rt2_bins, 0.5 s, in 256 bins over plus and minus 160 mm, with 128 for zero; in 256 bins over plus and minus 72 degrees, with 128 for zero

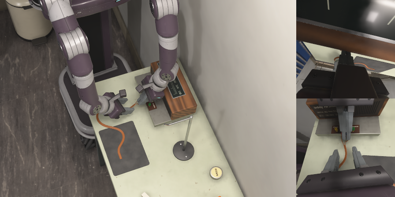R 442 -31 45, -11 67 -73, 99 14 -1, 40. L 444 32 44, -9 -42 -90, 100 -7 -7, 3. Camera 1291 -375 1782, -43 22 -88, 41 91 3

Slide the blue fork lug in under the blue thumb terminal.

0 128 128 128 128 128 128 145 129 130 128 128 128 128 255
